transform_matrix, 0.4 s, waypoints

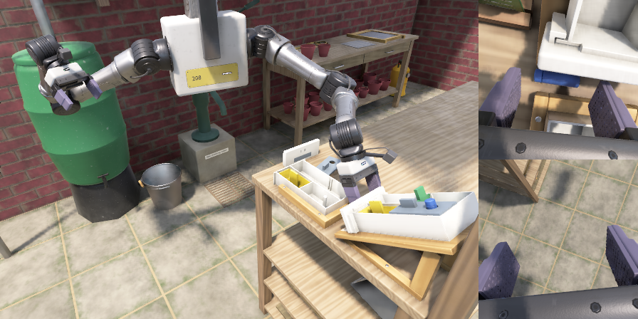R 273 -447 307, 49 42 -76, 68 -73 4, 94. L 731 252 68, 50 13 -85, 25 -97 0, 74. Base. Camera 1256 -259 624, -81 24 -54, 32 95 -6
right matrix: 0.540 0.682 0.494 0.273 0.540 -0.730 0.418 -0.447 0.646 0.041 -0.762 0.307; gripper: 0.094
left matrix: 0.826 0.252 0.504 0.731 0.215 -0.968 0.132 0.252 0.521 0.000 -0.853 0.068; gripper: 0.074
base: 0.000 0.000 0.000

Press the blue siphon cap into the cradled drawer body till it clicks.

right matrix: 0.540 0.682 0.494 0.273 0.540 -0.730 0.419 -0.447 0.646 0.040 -0.762 0.307
left matrix: 0.824 0.252 0.507 0.735 0.214 -0.968 0.133 0.252 0.524 -0.001 -0.852 0.060
